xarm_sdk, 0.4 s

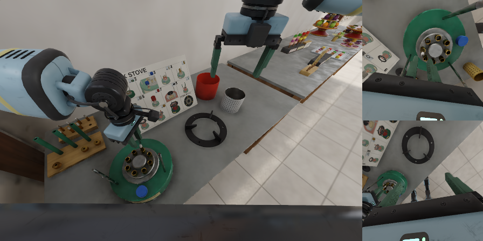R 499 -147 373, 0 0 -100, 0 -100 0, 110. L 396 157 178, 0 1 -100, -96 27 0, 23. Base. Camera 184 0 544, 64 0 -77, 1 -100 0
right.set_servo_cartesian([499.5, -146.8, 373.1, -179.9, 0.0, 0.1])
right.set_gripper_position(850)
left.set_servo_cartesian([396.0, 157.1, 178.4, 179.7, 0.3, -105.5])
left.set_gripper_position(178)
base.move(0.0, 0.0, 0.0)

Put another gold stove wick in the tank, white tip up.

right.set_servo_cartesian([499.1, -146.7, 372.9, -179.9, 0.0, 0.1])
left.set_servo_cartesian([402.1, 234.1, 206.8, 179.8, 0.3, -102.7])
base.move(0.0, 0.1, 0.0)
